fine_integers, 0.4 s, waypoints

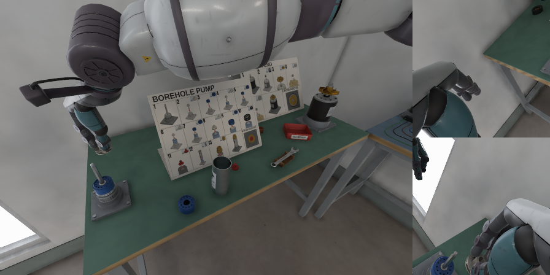R 566 290 231, 3 5 -100, 55 83 6, 8, tips 21 43 153, 34 71 155, 9 72 154. L 397 563 170, -1 0 -100, -98 -18 1, 119, tips 21 14 152, 30 -130 154, 6 -130 154. Base. Camera 252 7 493, 80 6 -60, 7 -100 0
56588,29046,23133,8960,29984,888,775,2138,4336,15298,3413,7087,15473,859,7214,15383,39663,56307,17026,24072,-20057,-106,11900,2140,1355,15193,2993,-12963,15359,580,-13013,15448,0,0,0

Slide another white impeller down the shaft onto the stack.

55420,33035,20262,8111,30284,1028,0,2225,5029,15111,3383,6869,15405,826,6915,15234,39715,56317,17027,24073,-20062,-37,11900,2133,1347,15195,2996,-12955,15362,580,-13005,15450,-6,35,-4
